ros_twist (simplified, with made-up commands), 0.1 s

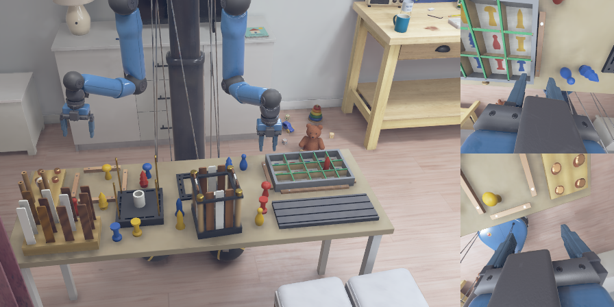R 311 -410 162, 8 -7 -99, 0 -100 7, 94. L 350 345 118, 0 0 -100, 0 -100 0, 43. Base. Camera 1901 137 1226, -81 3 -59, 3 100 1

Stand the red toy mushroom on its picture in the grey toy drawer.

right_twist: {linear: {x: 0.000, y: 0.000, z: 0.000}, angular: {x: 0.00, y: 0.00, z: 0.00}}
right_gripper: {position: 0.094}
left_twist: {linear: {x: 0.188, y: -0.018, z: -0.035}, angular: {x: 0.00, y: 0.00, z: 0.00}}
left_gripper: {position: 0.053}
cmd_vel: {linear: {x: 0.000, y: 0.000}, angular: {z: 0.00}}
